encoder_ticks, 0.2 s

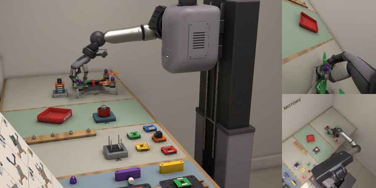R joints 117 119 55 111 -98 -50 -14, 355 -434 73, -2 0 -100, 99 13 -2, 17, tips 15 25 105, 20 55 105, 5 54 104, -8 36 47. Torso joints 799. Base. Camera 571 1147 523, -28 -91 -31, -95 30 -1
3379,3399,2676,3314,938,1483,1892,17,15,25,105,20,55,105,5,54,104,-8,36,47,799,0,0,2048

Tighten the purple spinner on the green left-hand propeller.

3457,3303,2611,3132,1265,1327,1315,15,15,26,104,19,52,105,5,54,104,-8,35,48,799,0,0,2048
